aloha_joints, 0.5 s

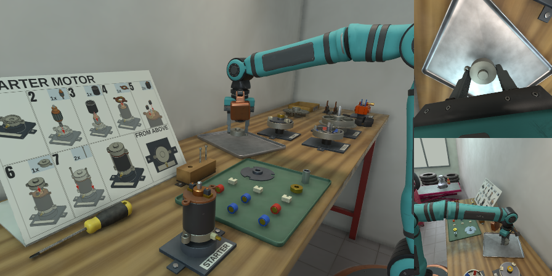R joints 20 4 100 0 75 -126, 657 -222 52, 0 0 -100, -96 -26 0, 55. Camera 387 825 339, 34 -90 -29, -93 -36 3
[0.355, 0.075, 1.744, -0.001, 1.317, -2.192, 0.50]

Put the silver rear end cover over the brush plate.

[0.151, -0.026, 1.795, 0.004, 1.367, -2.271, 0.46]
